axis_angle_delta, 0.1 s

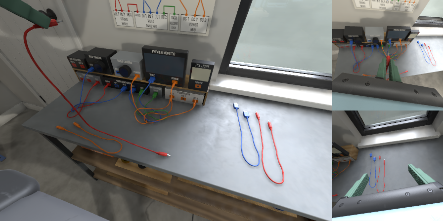R 506 -342 264, 69 11 -71, 15 -99 -1, 110. L 438 330 372, 68 -21 -70, -30 -95 -1, 10. Base. Head 17 46. Camera 232 25 429, 67 20 -72, 29 -96 0

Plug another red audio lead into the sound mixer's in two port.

right position: -0.1 -0.1 0.0; rotation: 0.83 -0.50 0.23 0.1
left position: -0.1 -0.1 0.1; rotation: 0.90 -0.40 0.17 0.1; gripper: 0.0
base: 0.1 0.3 0.0
